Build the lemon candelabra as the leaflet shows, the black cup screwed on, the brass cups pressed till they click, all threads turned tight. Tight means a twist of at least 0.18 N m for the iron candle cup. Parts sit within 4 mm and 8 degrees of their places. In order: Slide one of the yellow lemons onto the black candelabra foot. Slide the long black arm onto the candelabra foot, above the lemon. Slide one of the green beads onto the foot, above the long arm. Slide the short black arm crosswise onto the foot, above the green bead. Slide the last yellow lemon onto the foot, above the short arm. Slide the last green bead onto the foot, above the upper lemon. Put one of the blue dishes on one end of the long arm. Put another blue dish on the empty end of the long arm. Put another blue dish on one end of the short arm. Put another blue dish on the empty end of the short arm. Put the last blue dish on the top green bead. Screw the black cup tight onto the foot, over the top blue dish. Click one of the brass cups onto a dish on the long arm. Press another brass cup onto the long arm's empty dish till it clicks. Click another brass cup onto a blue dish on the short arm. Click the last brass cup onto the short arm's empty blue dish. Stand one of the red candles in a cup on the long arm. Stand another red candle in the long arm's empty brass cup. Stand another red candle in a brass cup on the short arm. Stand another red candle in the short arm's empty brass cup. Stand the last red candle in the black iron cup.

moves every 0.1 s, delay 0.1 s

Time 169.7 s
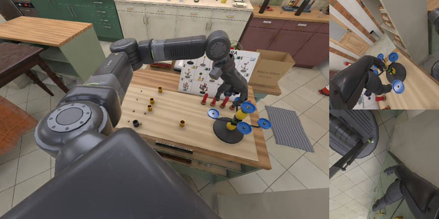C553 R560680190453549427542586530096t515488623i524605624m506606625r490540566l479539560e527621158 L556595332500600500410500544047t515484625i524423625m507422626r490460566l479461559e460560356 E544553

L442512503499514500500t500491498i500505499m499505498r500500498l500500499e446502493
L442512503500514500500t500499500i500501500m500502500r500499500l500501500e446499490
L442512504500514500500m500501500r500500501e448498487
L443513504500515501500m500498501r500500501l500500501e451497485
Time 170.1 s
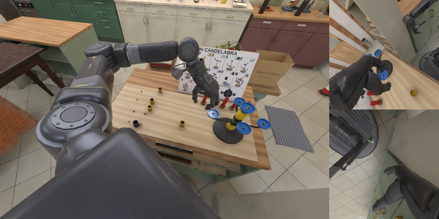C553 R560680190453549427542586530096t515488623i524605624m506606625r490540566l479539560e527621158 L536600333501600501419500558040t515480624i524425625m506425625r490460565l479461559e444561354 E544553

L442512504499515501500i500499500e452493482
L443512504499515501500
L442513504499514501500
L442513504500514501500
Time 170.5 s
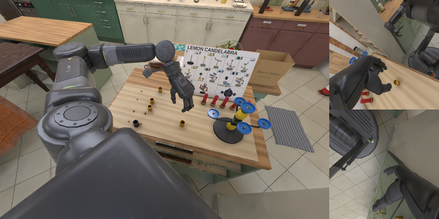C553 R560680190453549427542586530096t515488623i524605624m506606625r490540566l479539560e528621158 L509605335501600500434500575043t515482625i524424625m506424626r490460566l478461560e420557345 E544553

L442512504500515501500
L443513504500515501500
L445515504500514501500
L446520504500514501500
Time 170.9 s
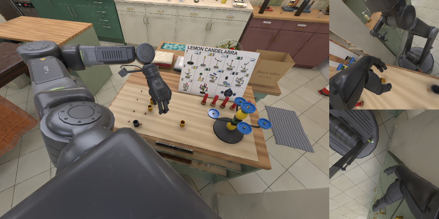C553 R561680190453549427542586530096t515488623i524605624m506606625r490540566l479539560e528621158 L489610336500600500448500585043t515482625i524424625m506424626r490460566l478461560e409552337 E544553

L448525504499514501500
L453533504500514501500
L458539503500513501500
L468541502500510500500
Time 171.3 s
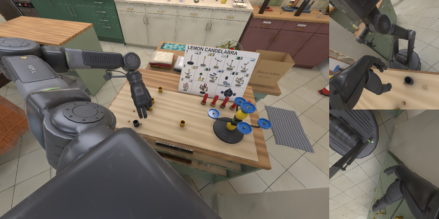C553 R561680190453549427542586530096t515488623i524605624m506606625r490540566l479539560e528621158 L469621338500600500465500594043t515482625i524424625m506424626r490460566l478461560e401547329 E544553

L475538502500507500500
L485529501
L492519500500502501500
L498510500
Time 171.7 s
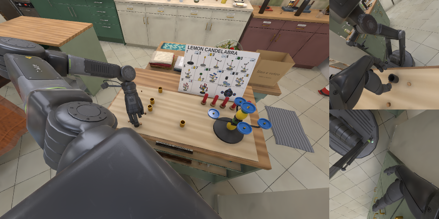C553 R561680190453549427542586530096t515488623i524605624m506606625r490540566l479539560e528621158 L459635338501600500473500596043t515482625i524424625m506424626r490460566l478461560e401547329 E544553

L501505500
hold
hold
hold
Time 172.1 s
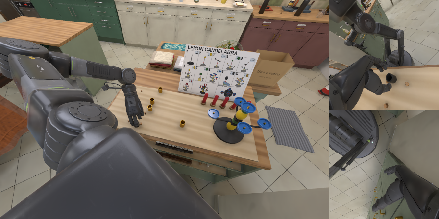C553 R561680190453549427542586530096t515488623i524605624m506606625r490540566l479539560e528621158 L459637338500600500473500596043t515482625i524424625m506424626r490460566l478461560e402548330 E544553

hold
hold
L503499500
L503498500
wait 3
L502505500t500497499i500501500m500502499
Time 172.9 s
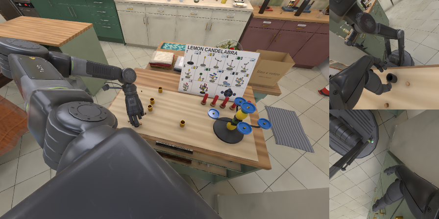C553 R561680190453549427542586530096t515488623i524605624m506606625r490540566l479539560e528621158 L459637338500600500473500596043t515482625i524424625m506424626r490460566l478461560e402548330 E544553

L502511500t500492499i500503500m500504499r500500499l501500499
L501517499t500498500i500501500m500501500r499500500l501500500
L501519500t500494500i500503500m500502500r500500499l500500499
L501515500t500498500i500504500m500503500r500500501l500500501
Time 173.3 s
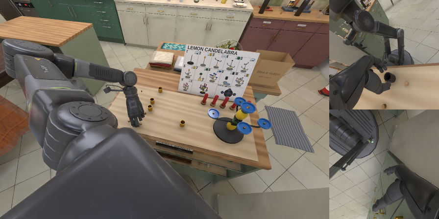C553 R561680190453549427542586530096t515488623i524605624m506606625r490540566l479539560e528621158 L459643338500600500473500596037t515478624i524426625m506426625r490460566l479461559e404550332 E544553

L501510500t500496500i500510500m500509500
Lt500497500i500510500m500510500
L502501500t500497500i500505500m500504500
Ll500500499
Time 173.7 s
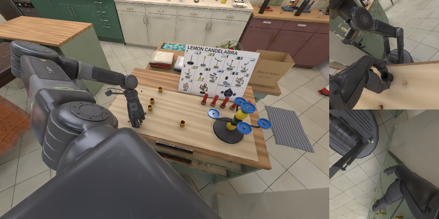C553 R561680190453549427542586530096t515488623i524605624m506606625r490540566l479539560e528621158 L459646338500600500473500596027t515476625i524434626m506433625r490460566l479461560e405551333 E544553

Lt501486496i499505498m500504498r500500497l500500498
Lt502477493i498510497m500509497l501500497
Lt502474492i498512496m500511496r500500497
L501498500t502475492i498514496m499512496r500500497l501499497
L501496499r500500497
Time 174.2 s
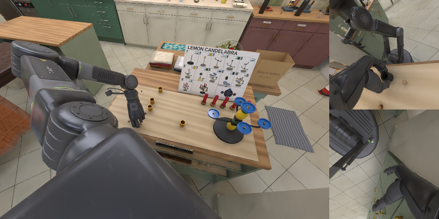C553 R561680190453549427542586530096t515488623i524605624m506606625r490540566l479539560e528621158 L459646338500600500473500596024t515473624i524433625m506434625r490460563l479461557e405551333 E544553

L502489500501499500500r500500497l500500498
L505480500t503476492r500500497l500500498
L517470499500496500500
L530464498499492500500r500499497l500499498
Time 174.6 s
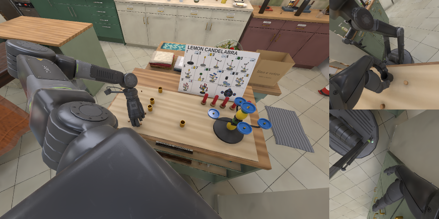C553 R561680190453549427542586530096t515488623i524605624m506606625r490540566l479539560e528621158 L460642338500600501472499596023t515473624i524434625m505434625r490460560l479460555e404550332 E544553

L542463498500486500500
L548467498500482500500l500499498
L553471498500480500500
L555473497499479500500r500499499l500499498
